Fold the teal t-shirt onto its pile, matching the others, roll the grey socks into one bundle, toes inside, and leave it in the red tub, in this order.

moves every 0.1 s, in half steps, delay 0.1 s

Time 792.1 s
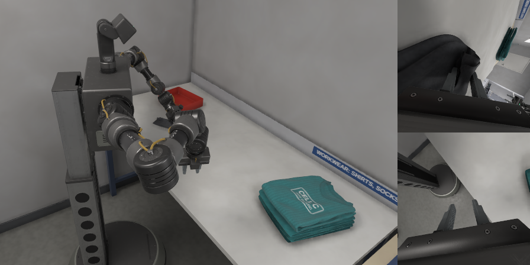C532 R505695491493594533598500519039e482630412 L489754663550556434534417455031e413664714

L500492500
L495488507502500501500
L485482521507500505500
L476478534513500509506
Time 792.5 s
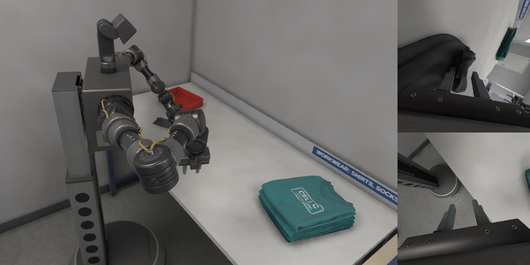C532 R505695491493594533598500519039e482630412 L489752663549557435535418454038e412663714

L473476535520500514500
L477474530525500520504
L483476520530500523500
L491478513532500525504
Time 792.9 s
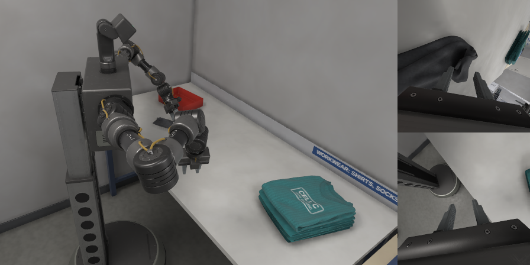C532 R505695491493594533598500519039e482630412 L484747670543571444543430443048e406656715

L497480505532500525500
L500484500532500525505
L502486497532500525500e559486500
L503488495529500525505e573480497
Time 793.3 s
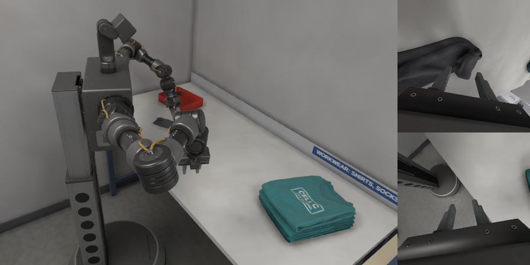C532 R505695491493594533598500519039e482630412 L483743671529588463554453430057e409653716

L506488495530500523500e583480492
L506490495530498523504e592482487
L505494493530498523500e600486480
L506498492530498523503
